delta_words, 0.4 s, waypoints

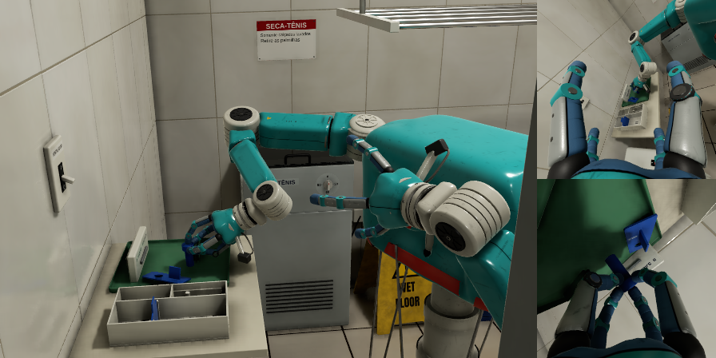R -186 571 1143, -86 51 4, -51 -86 0, 13, tips 0 -14 122, 18 0 123, 0 12 122, -15 0 123. L 126 304 787, -49 14 86, 87 -3 49, 126, tips 0 73 123, 73 0 123, 0 -73 123, -73 0 123. Base. Camera 638, -1 34 94, 100 2 0

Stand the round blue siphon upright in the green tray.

R down 6 away 1 tipaway 1 tipleft 2 close 12t500507496i483500492m500487493r516500492 L right 0 tipaway 0 B499500500
